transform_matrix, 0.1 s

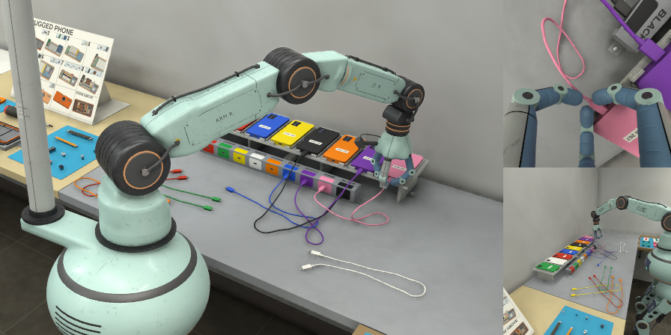R 554 -354 86, -11 2 -99, 99 1 -11, 14, tips 0 -15 132, 13 8 133, -13 7 132. Base. Camera -861 -740 1019, 74 41 -53, 48 -87 0
matrix: -0.007 0.994 -0.105 0.554 1.000 0.010 0.023 -0.354 0.024 -0.105 -0.994 0.086; gripper: 0.014; thumb: 0.000 -0.015 0.132; index: 0.013 0.008 0.133; middle: -0.013 0.007 0.132
base: 0.000 0.000 0.000

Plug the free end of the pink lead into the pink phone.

matrix: -0.008 0.994 -0.106 0.553 1.000 0.011 0.024 -0.354 0.025 -0.106 -0.994 0.091; thumb: 0.000 -0.014 0.133; index: 0.013 0.007 0.133; middle: -0.012 0.008 0.133
